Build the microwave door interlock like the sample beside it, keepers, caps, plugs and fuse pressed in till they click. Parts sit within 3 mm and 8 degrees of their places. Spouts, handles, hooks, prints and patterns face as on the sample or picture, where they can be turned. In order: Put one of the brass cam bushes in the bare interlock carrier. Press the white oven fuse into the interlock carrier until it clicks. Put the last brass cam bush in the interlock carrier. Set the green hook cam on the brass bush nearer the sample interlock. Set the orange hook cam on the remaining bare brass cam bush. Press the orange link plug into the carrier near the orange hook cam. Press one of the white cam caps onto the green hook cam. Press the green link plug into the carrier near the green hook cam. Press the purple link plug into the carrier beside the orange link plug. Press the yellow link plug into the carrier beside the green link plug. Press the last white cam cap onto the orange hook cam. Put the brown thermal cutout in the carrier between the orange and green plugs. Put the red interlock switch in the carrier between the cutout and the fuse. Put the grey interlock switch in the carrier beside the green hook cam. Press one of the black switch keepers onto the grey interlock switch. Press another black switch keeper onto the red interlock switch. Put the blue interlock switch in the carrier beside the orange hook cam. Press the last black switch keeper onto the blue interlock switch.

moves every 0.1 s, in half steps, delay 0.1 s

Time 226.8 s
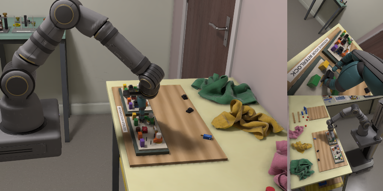C525 R507656539500600500489500599012t513522604i512557605m506537560e449566523

Rm500500502
R502498500500502500500
R502482500500506500500
R507464505500512500500m499500501
R519456524500524500500
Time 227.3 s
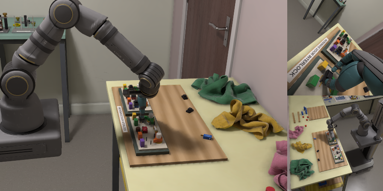C525 R507654540500600500492500600012t513522604i513556606m505537561e448564522

R535460545500534500500
R549472563502542500500
R558482573502544500500
R560492576500544500500
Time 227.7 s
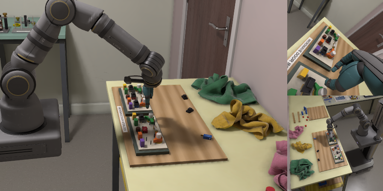C525 R515648549500600500515500599011t512522604i513556606m505537562e446563525

R562496580500544500500
R562498580500544500500
R562498580502544498500
R562500580502544498500
